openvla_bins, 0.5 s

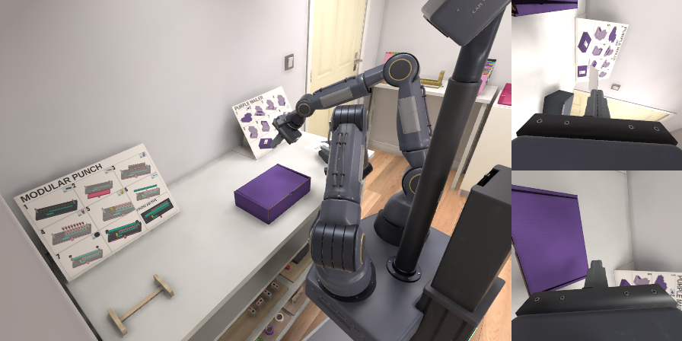R 74 -105 1178, -49 57 66, -60 -77 22, 0. L 294 -94 1241, -40 -40 82, -21 -83 -51, 0. Base. Camera 1594, -6 -84 -54

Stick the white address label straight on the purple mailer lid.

131 134 137 118 141 109 0 69 180 82 120 99 109 0 128 128 128
